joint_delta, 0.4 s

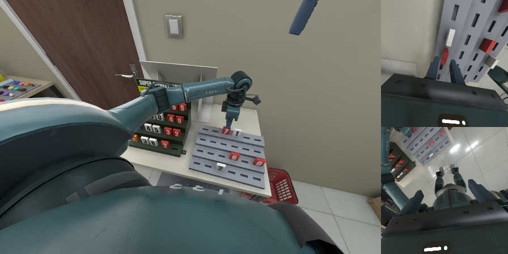R joints 154 13 -101 86 -29 100 -108, 288 -3 539, 0 0 -100, 0 -100 0, 110. L joints 67 28 -66 79 -112 97 -23, 537 156 128, 1 -1 -100, -93 -36 0, 27. Torso joints 490. Base. Head 37 47. Camera 93 48 558, 55 41 -73, 60 -80 0

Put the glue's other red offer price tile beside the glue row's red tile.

L477496486484484467487500 B500500500 E499499
